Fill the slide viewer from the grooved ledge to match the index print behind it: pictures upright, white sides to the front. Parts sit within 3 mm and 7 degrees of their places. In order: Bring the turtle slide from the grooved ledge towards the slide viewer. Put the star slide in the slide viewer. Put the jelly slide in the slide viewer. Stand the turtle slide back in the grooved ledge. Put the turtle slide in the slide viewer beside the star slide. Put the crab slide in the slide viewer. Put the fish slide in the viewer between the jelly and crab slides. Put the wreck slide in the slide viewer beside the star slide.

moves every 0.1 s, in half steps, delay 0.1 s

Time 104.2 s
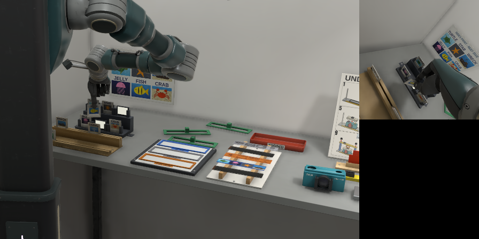C518 R429637691497600504493495600000t515539624i517551626m506545563r490543556l478542551e503581619

R512502511498568499500e444522520
R510504510498558499500
R510504510500538497500
R508508509500520497500
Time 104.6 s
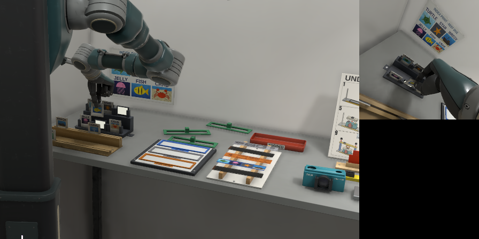C518 R432637694500600504540496592000t515539624i517551626m506545563r490543556l478542551e492585622

R505510506
R502508501500502500500
R500506497
hold
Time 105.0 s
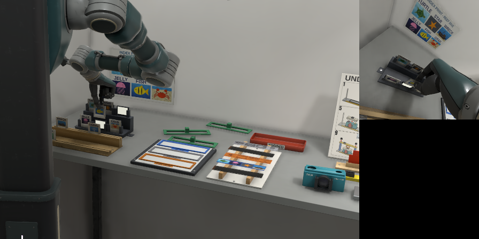C518 R433639696501600504548496588000t515539624i517551626m506545563r490543556l478542551e490587623

hold
hold
R498500499501500498500
R497504498505500496500
R495508496508502496500
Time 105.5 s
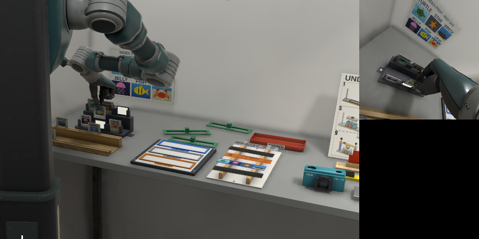C518 R433640696501600504548496588000t515539624i517551626m506545563r490543556l478542551e490587623

R495510496
R497510498504500498500
R498512499
R498512499
